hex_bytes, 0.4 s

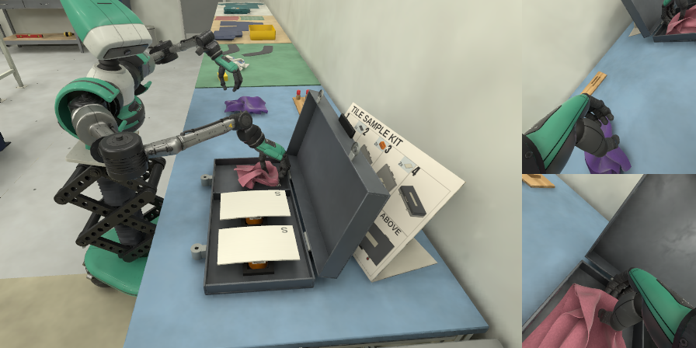R 43 591 846, 1 100 1, 100 -1 9, 29, tips 16 25 124, 21 69 126, 4 69 125, -13 68 122, -28 71 109. L -136 479 1330, 0 100 0, -96 0 28, 28, tips 15 -25 124, 21 -69 125, 4 -68 125, -12 -69 122, -27 -71 109. Base. Camera 627, 0 58 81, 100 0 0

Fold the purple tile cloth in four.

8336E7561800800800B5C8008008008008008008007F07FF800800800800800800800800800800800800B3C800800800800800800800800800800800800800800800800800800
